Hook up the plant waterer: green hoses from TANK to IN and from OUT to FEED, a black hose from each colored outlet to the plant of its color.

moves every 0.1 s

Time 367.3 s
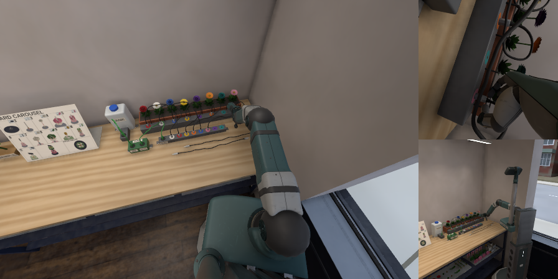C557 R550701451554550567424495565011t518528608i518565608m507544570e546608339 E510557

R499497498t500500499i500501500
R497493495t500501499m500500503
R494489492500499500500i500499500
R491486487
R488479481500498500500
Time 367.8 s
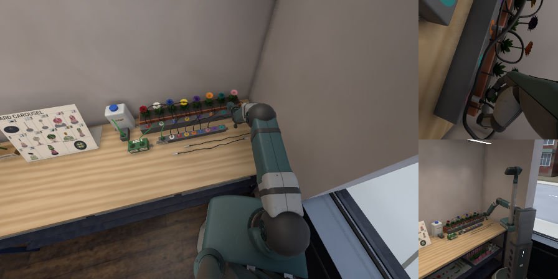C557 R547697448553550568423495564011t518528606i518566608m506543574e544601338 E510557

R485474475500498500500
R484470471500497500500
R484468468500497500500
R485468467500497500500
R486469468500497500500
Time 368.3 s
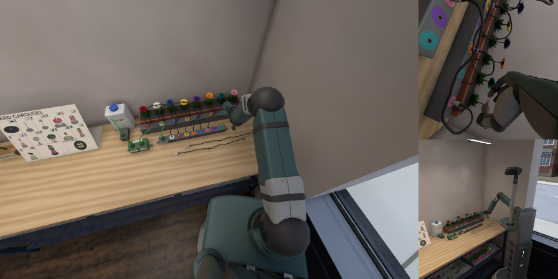C557 R538680432550550571420495560011t518529606i518566608m506543574e541578331 E510557

R488473472499497500500
R490478478
R494488487500499500500
hold
hold
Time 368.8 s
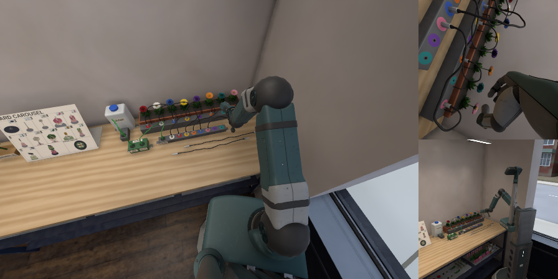C557 R533671422547550573418495557011t518529606i518566608m506543574e539566325 E510557

R501500501
hold
hold
R510503494496504505500
R520507488491508510500
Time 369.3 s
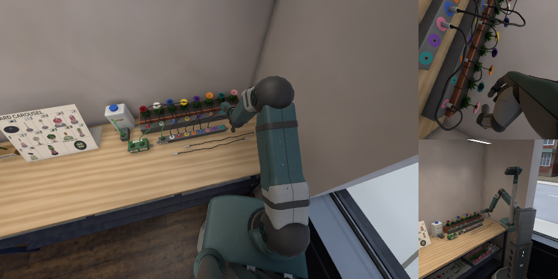C557 R535672421548553570420494559011t518529606i518566608m506543574e540566324 E510557

R527514482488512513500
R531523479486514515500
R532534480486516515500
R533543479487517515500
R533547479487518515500
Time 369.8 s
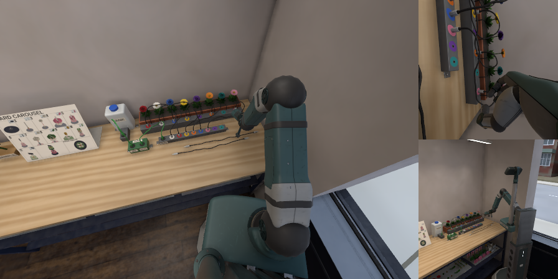C557 R549685410545577544438491578011t518529606i518566608m506543574e548567326 E510557

R532547480488518514500
R530544481489518513500
R528539482490518512500
R523530485492515510500
R517520489495510507500
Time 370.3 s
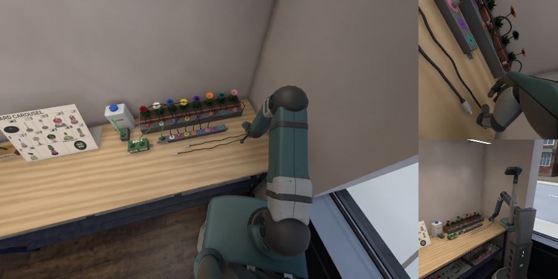C557 R566711398531594511472499596011t518529606i518566608m506543574e557579332 E510557

R509510495497505503500
hold
R501500500500500500500
R500499500
R499501499
R493508498500499500500
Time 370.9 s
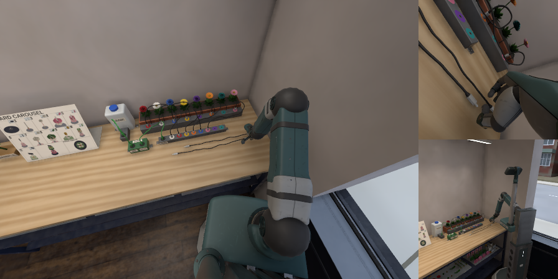C557 R568714396529595507476500597011t518529606i518566608m506543574e558581332 E510557

R488516498500498500500
R489518498500498500500
R493517499t500504500i501495500
R496514499
R498510499t500504500i501495500
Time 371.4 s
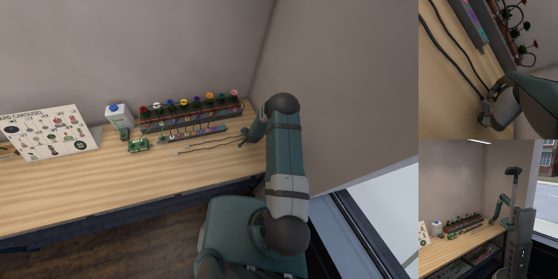C557 R563723395528596507474500596006t518531607i518562608m506543574e556588335 E510557

R499505500i500495500
R500502500500500500500t500502500i500495500
R500502499t500497500i500499500
Rt500501499i500497499m500500498
R501502498m500500497
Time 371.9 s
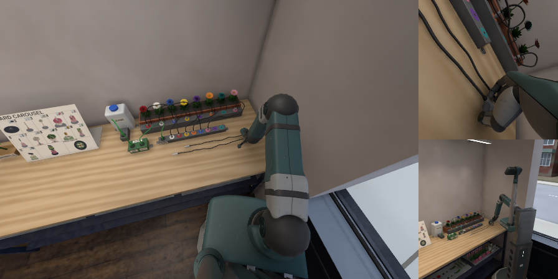C557 R563724395528596508474500597004t517532607i518559608m506543574e556589336 E510557

Rm500500497
R501502498m500500497
R501502498500499499500m500500497
R500502498503493494500
R500502498506488489500t500501499i500497499
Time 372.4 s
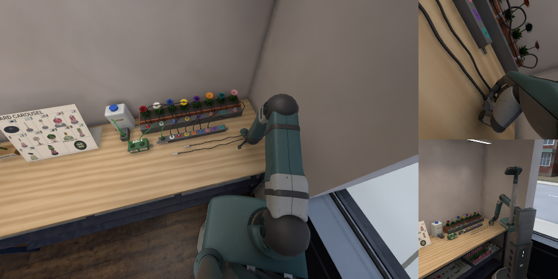C557 R563724395531594511470499595003t518533606i518558608m507543569e556589336 E510557

R500502498507486486500
R500502498508485485500
R500502499508486484500
R500502499508487484500
R500503499508487484500
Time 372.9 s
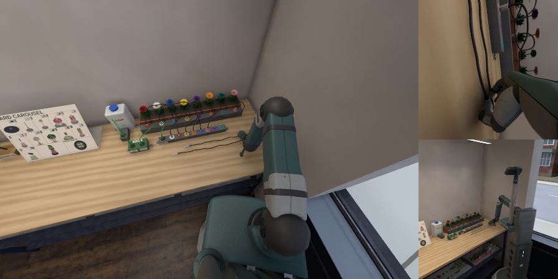C557 R564723396549579535445497584002t518533606i518558608m507543569e555593337 E510557

R500503499507488484500
R500502499505493490500
R501502499
hold
hold
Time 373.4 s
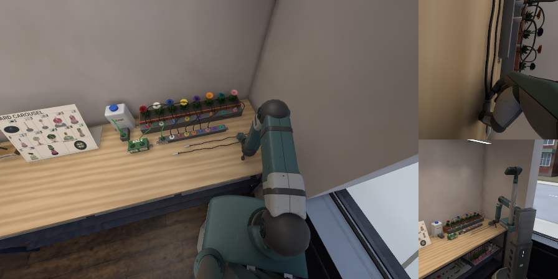C557 R564723396556568547436499577002t518533606i518558608m507543569e554597338 E510557

Rt500505498i501494497
R501501500t501510496i502489495m500501499
R501495500t502514493i503485492m500500497
R500488500500502502500m500500497
R499482500501506509500i503486492m500500497
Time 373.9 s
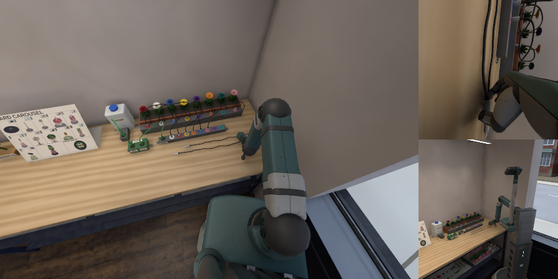C557 R564721396556569547436499577002t518533606i518558608m507544567e554594337 E510557

R498479501503511516500t501509496i502490495m500500497
R497481501504513520500t500507496i501493496m500501498
R497485501504513521500m500501498
R497487502504513521500t500507497i501493496
R497489501504513521500
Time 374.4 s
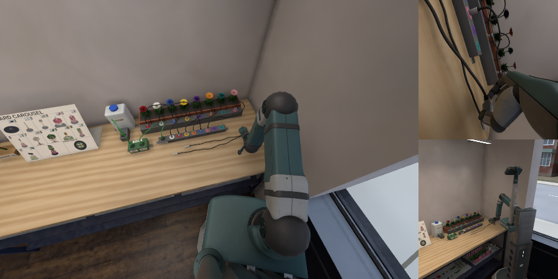C557 R561711396538583540462475589002t518534606i518557608m507545563e554586335 E510557

R496489501504513522500
R495489502504513522500
R494489502504513522500
R493489502504512522500
R490489503504511523500
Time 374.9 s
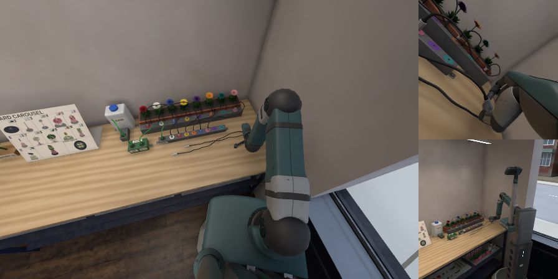C557 R557706397510591541499459591002t518534606i518557608m507545563e554582333 E510557

R486489504504511523500
R482490506504510523500
R477490507503509524500
R469490510503507525500t501508496i502492495
R461491512503505525500t501507497i502493496
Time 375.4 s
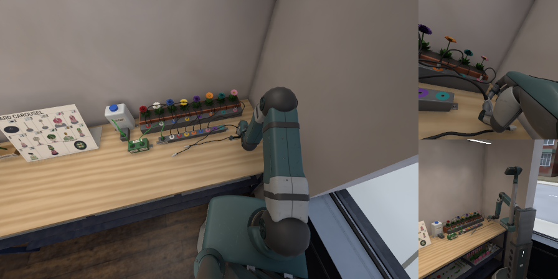C557 R544700401477585547534461586002t518534606i518557608m507545563e549581333 E510557

R454493514502504525500t501508496i502491495
R449494516501503526500t501510495i502490494
R450499516501503526500t501511494i501488493
R455506514500503525500t501513493i501487492
R463513511499504523500t502514493i502486491
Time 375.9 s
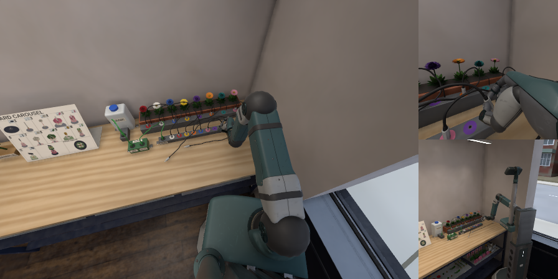C557 R518698410444565551554481582002t517534606i518557608m507545563e537587334 E510557

R472517508499504520500t502512494i503487492
R482516505499503515500t502514493i503486491
R490513502499502509500t502513493i503487492
R496507500500501505500t502508496i502491495
Rt501506497i501493496
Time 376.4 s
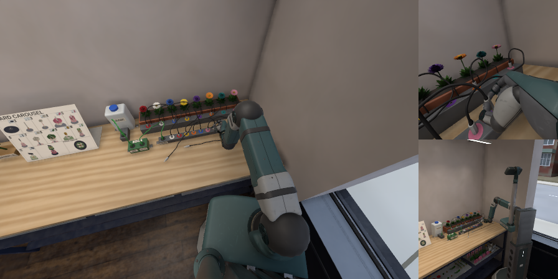C557 R508705412432550554561497579002t518534606i518557608m507545563e532597336 E510557

R501499500500500500500
hold
hold
R500500500
hold
